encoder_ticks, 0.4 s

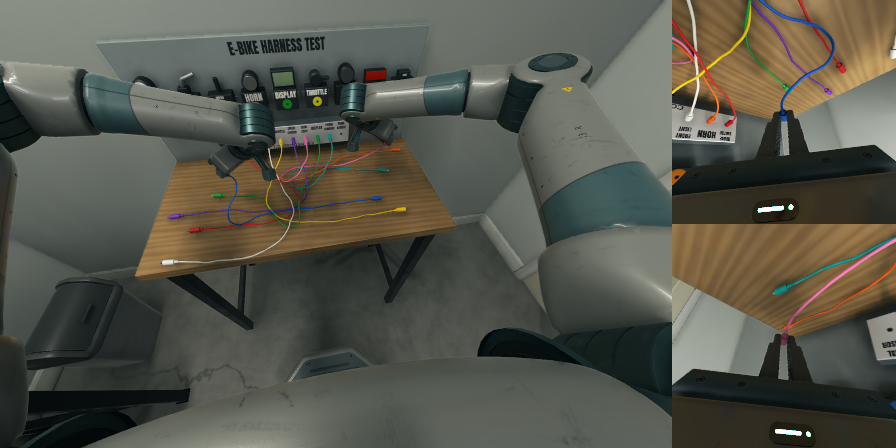R joints 95 29 -107 91 -126 96 -63, 763 -298 115, 42 -57 -71, 80 60 0, 12. L joints 103 23 -113 106 64 -101 134, 675 214 131, 44 56 -71, -78 62 1, 12. Torso joints 689. Base. Camera 129 -13 555, 58 -10 -81, -17 -99 0
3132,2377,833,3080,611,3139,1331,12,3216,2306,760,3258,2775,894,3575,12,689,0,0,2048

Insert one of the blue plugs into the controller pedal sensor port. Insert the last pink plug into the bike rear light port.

3182,2446,835,3176,592,3055,1202,0,3204,2191,777,3172,2737,973,3468,0,689,0,0,2048
